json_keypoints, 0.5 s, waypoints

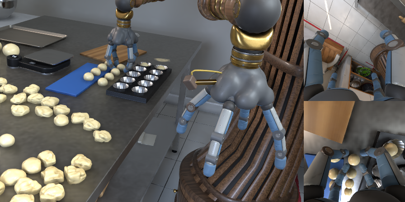R 597 -198 22, 0 0 -100, -36 93 0, 55, tips 0 -37 179, 37 0 179, 0 37 179, -37 0 179. L 533 677 165, 0 0 -100, 71 -71 0, 195, tips 0 110 179, 110 0 179, 0 -110 179, -110 0 179. Base. Camera 888 1231 543, -27 -86 -42, -96 26 9
{"right": {"points": [597.2, -197.4, 142.3, 610.6, -232.3, 22.3, 583.5, -162.8, 22.3], "thumb": [0.0, -37.1, 179.1], "index": [36.9, 0.1, 178.8], "middle": [-0.2, 37.1, 179.1], "ring": [-37.2, 0.2, 179.1]}, "left": {"points": [533.2, 677.2, 285.3, 608.9, 601.1, 165.0, 456.5, 753.4, 165.7], "thumb": [0.0, 109.7, 178.9], "index": [109.8, 0.0, 178.8], "middle": [0.0, -109.8, 178.8], "ring": [-109.8, 0.0, 178.8]}, "base": [0.0, 0.0, 0.000]}

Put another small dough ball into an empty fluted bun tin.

{"right": {"points": [597.0, -197.3, 142.9, 607.9, -225.2, 22.9, 586.2, -169.7, 22.8], "thumb": [0.0, -28.2, 179.2], "index": [29.3, 0.1, 179.0], "middle": [-0.2, 29.0, 179.1], "ring": [-28.9, 0.2, 179.2]}, "left": {"points": [533.2, 677.1, 285.2, 608.9, 601.1, 164.8, 456.6, 753.4, 165.6]}, "base": [0.1, 0.0, 0.000]}
